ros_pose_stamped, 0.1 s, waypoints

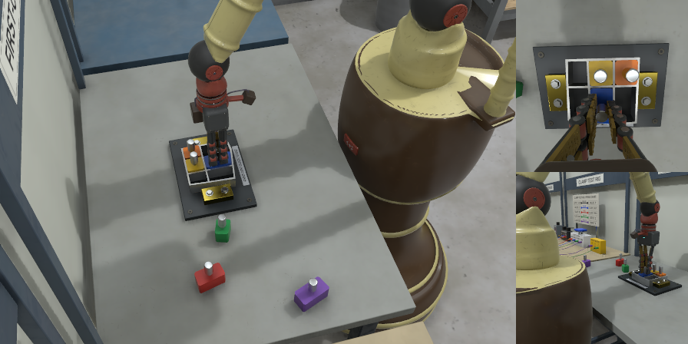R 546 -63 889, 0 0 -100, -19 -98 0, 16. Camera 847 754 1866, -29 -57 -77, -90 44 0
pose: {position: {x: 0.5459, y: -0.0631, z: 0.8885}, orientation: {x: -0.995, y: 0.096, z: 0.001, w: 0.002}}
gripper: {position: 0.0158}

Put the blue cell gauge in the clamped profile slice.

pose: {position: {x: 0.5454, y: -0.0631, z: 0.8861}, orientation: {x: -0.995, y: 0.096, z: 0.005, w: -0.001}}
gripper: {position: 0.0260}
